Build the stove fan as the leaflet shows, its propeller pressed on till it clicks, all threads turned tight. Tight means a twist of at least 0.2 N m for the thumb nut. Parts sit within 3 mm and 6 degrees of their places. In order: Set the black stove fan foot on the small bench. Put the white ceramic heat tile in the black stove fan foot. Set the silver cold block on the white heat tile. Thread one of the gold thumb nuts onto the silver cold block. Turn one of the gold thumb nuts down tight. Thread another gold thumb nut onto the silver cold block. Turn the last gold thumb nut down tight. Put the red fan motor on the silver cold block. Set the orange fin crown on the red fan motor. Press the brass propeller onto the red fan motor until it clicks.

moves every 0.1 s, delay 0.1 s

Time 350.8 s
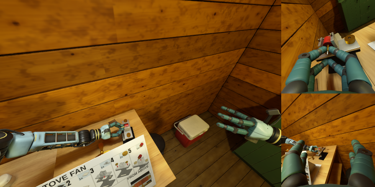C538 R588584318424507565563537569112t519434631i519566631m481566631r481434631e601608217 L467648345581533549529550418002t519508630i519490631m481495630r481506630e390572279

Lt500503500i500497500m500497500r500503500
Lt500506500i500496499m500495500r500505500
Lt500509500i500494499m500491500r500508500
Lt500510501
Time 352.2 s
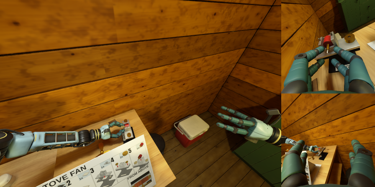C538 R588584319424507565563537569112t519434631i519566631m481566631r481434631e601608217 L467648345581533549529550418026t518523632i519481631m481481631r481518631e390572279

L484492489t501517499
L476489484t500502500
L476486484495497499500t500495500
L483481486487492499500t500493500
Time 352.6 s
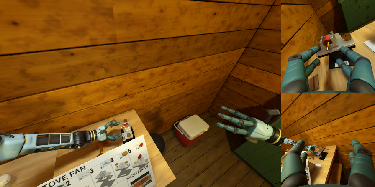C538 R588584318424507565563537569112t519434631i519566631m481566631r481434631e601608217 L460645340580534549529549418050t519535631i519469631m481470631r481531631e385568274

L490480491478486499500
L493480496473481499500
L490484499472478500500
L485488500472476500500
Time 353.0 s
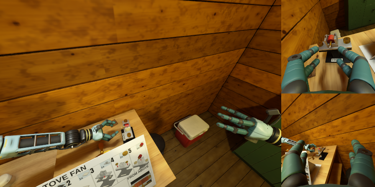C538 R588584319424507565563537569112t519434631i519566631m481566631r481434631e601608217 L456638339569550553549522416046t519531631i519469631m481469631r481531631e380562267

L479494500473474500500
L474498499475472500500
L468502498477471501500
L462505498478470502500
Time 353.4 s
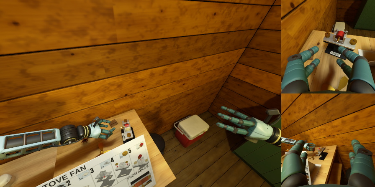C538 R588584319424507565563537569112t519434631i519566631m481566631r481434631e601608217 L448638339554564555571502429046t519531631i519469631m481469631r481531631e377561260

L457507497480468502500
L454510496482467502500
L452513494484466503500
L450515492486466504500
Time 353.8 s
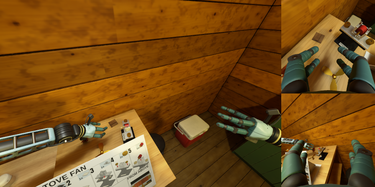C538 R588584319424507565563537569112t519434631i519566631m481566631r481434631e601608217 L433641338531577555592491461046t519531631i519469631m481469631r481531631e375560255

L448517491488465505500
L447519491490465505500
L449520491492465505500
L453522492494465506500
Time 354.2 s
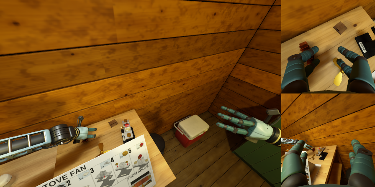C538 R588584319424507565563537569112t519434631i519566631m481566631r481434631e601608218 L415648335505585552600493501046t519531631i519469631m481469631r481531631e375560254

L461521494497468506500
L471518497498474506500
L481513499499481504500
hold
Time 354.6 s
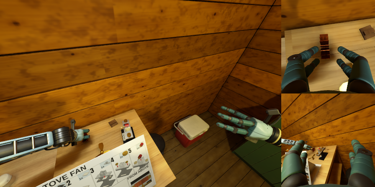C538 R588584319424507565563537569112t519434631i519566631m481566631r481434631e601608217 L403654334484587547594499533046t519531631i519469631m481469631r481531631e376563257

hold
hold
L500500499
hold
L500502500
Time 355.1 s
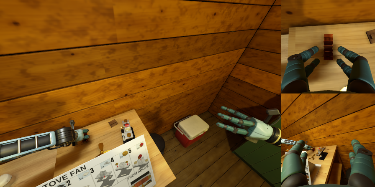C538 R588584319424507565563537569112t519434631i519566631m481566631r481434631e601608217 L402655334482587546593500537046t519531631i519469631m481469631r481531631e376563258

L499508503
L497516507501500501500
L496522511
L496525513
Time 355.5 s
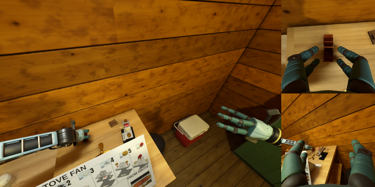C538 R588584319424507565563537569112t519434631i519566631m481566631r481434631e601608218 L402659336481586547593500537046t519531631i519469631m481469631r481531631e378565261

L495524512
L496522511
L496517508
L497511506
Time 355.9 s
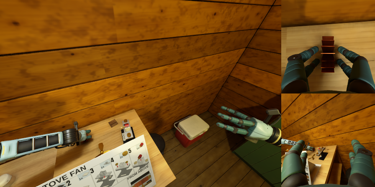C538 R588584318424507565563537569112t519434631i519566631m481566631r481434631e601608217 L400667340481586547593501537046t519531631i519469631m481469631r481531631e381569266

L498506502
hold
hold
hold
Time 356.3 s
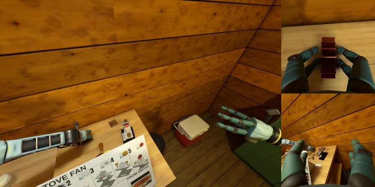C538 R588584318424507565563537569112t519434631i519566631m481566631r481434631e601608217 L400669341481586547593501537046t519531631i519469631m481469631r481531631e381570267

Lt500494500i500506500m500506500r500494500
Lt500488500i500512500m500512500r500488500
Lt500488500i500512500m500512500r500488500
Lt500496499i500507499m500506499r500494499
Lt500489496i500518493m500519493r500481493
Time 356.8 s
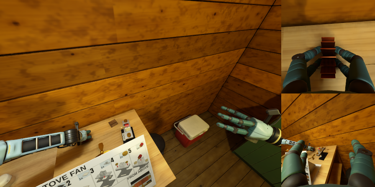C538 R588584319424507565563537569112t519434631i519566631m481566631r481434631e601608217 L400669341481586547593501537027t519521631i519478631m481478631r481523632e381570267

Lt500480491i500531485m500532484r500468484
Lt500475489i500536480m500538479r500462479
Lt500477489
Li500534481
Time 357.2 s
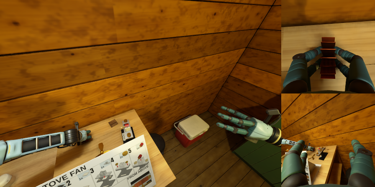C538 R588584318424507565563537569112t519434631i519566631m481566631r481434631e601608217 L400669341481586547593501537021t519518629i519481630m481480630r481521630e381570267

hold
Lt499479491
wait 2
L501498500
L501497500
L501494499
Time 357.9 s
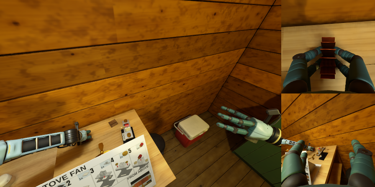C538 R588584318424507565563537569112t519434631i519566631m481566631r481434631e601608217 L400669341481586547593501537021t519518629i519481630m481479631r481520630e381570267

L500491499
L500487499
L499485499
L500485499
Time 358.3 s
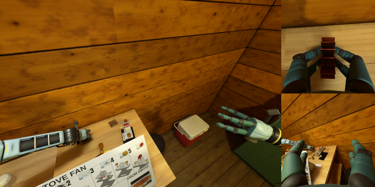C538 R588584318424507565563537569112t519434631i519566631m481566631r481434631e601608217 L400665341481586547593501537021t519518629i519481630m481479631r481520630e380568265

L500487499
L500491499
hold
hold
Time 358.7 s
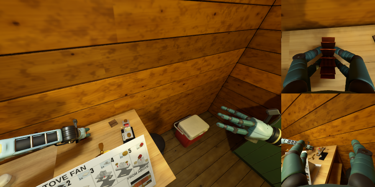C538 R588584319424507565563537569112t519434631i519566631m481566631r481434631e601608217 L400662341481586547593501537021t519518629i519481630m481479631r481520630e379567264

hold
L509487501
L519473504
L536459508500501499500e501490506
L549453510e504489513
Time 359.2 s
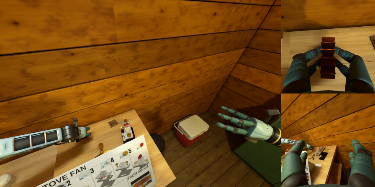C538 R588584318424507565563537569112t519434631i519566631m481566631r481434631e601608217 L403657342481586547593500537021t519518629i519481630m481479631r481520630e379565264

L559452509500502499500
L564454507
L567456503499502499500
L569459499499502499500
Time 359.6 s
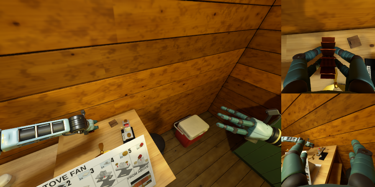C538 R588584319424507565563537569112t519434631i519566631m481566631r481434631e601608217 L422642345483586547594500535021t519518629i519481630m481479631r481520630e382563271

L571463495499503500500
L572466493500503500500
L571473491500503500500m500537478e536500540
L569480491500503500500e539499539
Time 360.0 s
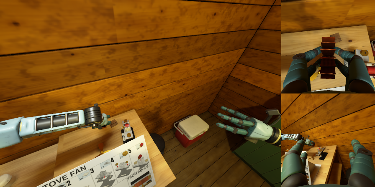C538 R588584318424507565563537569112t519434631i519566631m481566631r481434631e601608217 L449628344484587547595500532021t519518629i519481630m481479630r481521630e391563283

L559491493
L547500496500502500500
L528504498
L513503499
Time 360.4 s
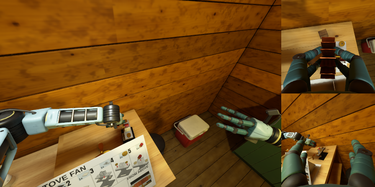C538 R588584318424507565563537569112t519434631i519566631m481566631r481434631e600608217 L465627342485587547595500530021t519518629i519481630m481479630r481521630e403565293

hold
hold
hold
hold
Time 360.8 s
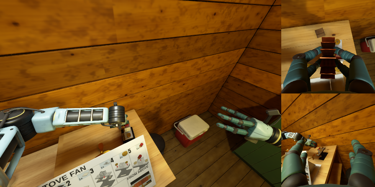C538 R588584318424507565563537569112t519434631i519566631m481566631r481434631e601608217 L467627342485587547595500530021t519518629i519481630m481479630r481521630e404565294

hold
L506499501
L513500504
L520500506500499500500
L523501507499499501500
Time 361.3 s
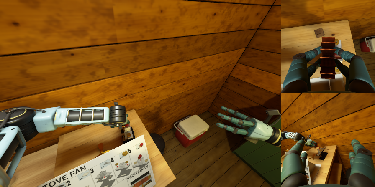C538 R588584318424507565563537569112t519434631i519566631m481566631r481434631e601608217 L470627343485587547595500530021t519518629i519481630m481479630r481521630e407565296

L520505506
L516509505
L508510502t500480492m500538478r500463479
L503508500
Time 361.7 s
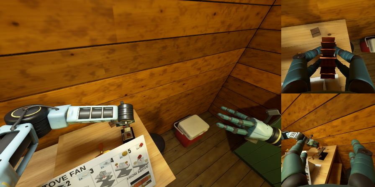C538 R588584318424507565563537569112t519434631i519566631m481566631r481434631e600608217 L476630345484587546595502531021t519518629i519481630m481479630r481521630e413567298

L500507499
L499508499
L499508499
L499507499
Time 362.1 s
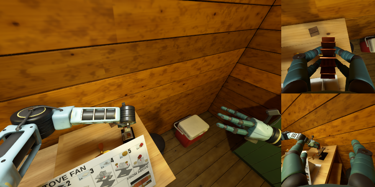C538 R588584318424507565563537569112t519434631i519566631m481566631r481434631e600608217 L477632346484587546595501531021t519518630i519481630m481480630r481521630e414568298

hold
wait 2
L499501499t500489497i500518493m500521492r500480492
Lt499500500i500499500m500499500r500499500
Lt500502500i500498500m500498500r500502500
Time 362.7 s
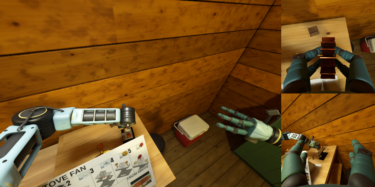C538 R588584318424507565563537569112t519434631i519566631m481566631r481434631e600608217 L477634346484587546595501531023t519519630i519480630m481479631r481521631e414569299

Lt500504500i500496500m500496500r500504500
Lt500509500i500491500m500492500r500509500
Lt500511501i500489500m500491500r500510500
Lt500508501i500492500m500494500r500506500
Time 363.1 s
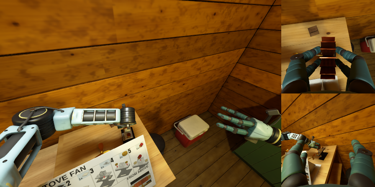C538 R588584318424507565563537569112t519434631i519566631m481566631r481434631e600608217 L477634346484587546595501531043t519529631i519471631m481470631r481530631e414569298

Li500496500
hold
hold
L501489493
L503478487
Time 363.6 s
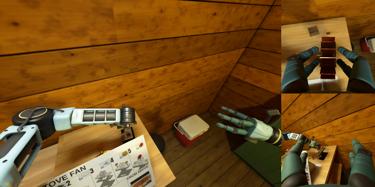C538 R588584318424507565563537569112t519434631i519566631m481566631r481434631e600608217 L477634345484587546595501531047t519531631i519469631m481469631r481531631e414569298

L505465481
L505458478498499499500
L499457481491495497500
L489461486483490494500
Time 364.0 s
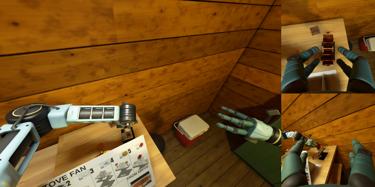C538 R588584318424507565563537569112t519434631i519566631m481566631r481434631e600608217 L479621339485588544595501532047t519531631i519469631m481469631r481531631e413564299

L474474492476486490500
L461488494472484487500
L450505494471483485500
L444517493471483484500
